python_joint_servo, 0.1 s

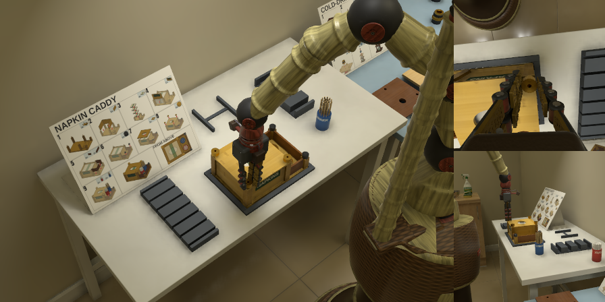R joints -54 12 37 100 0 30 -140, 324 400 124, 0 0 -100, -23 97 0, 25. Torso joints 294. Base. Camera -621 863 1447, 61 -25 -75, -38 -92 0
arm.servo_j([-0.936, 0.210, 0.648, 1.748, 0.003, 0.527, -2.437])
arm.gripper.move(0.025)
torso.move(0.294)
base.move(0.000, 0.000, 0.000)

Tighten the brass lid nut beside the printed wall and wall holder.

arm.gripper.move(0.013)
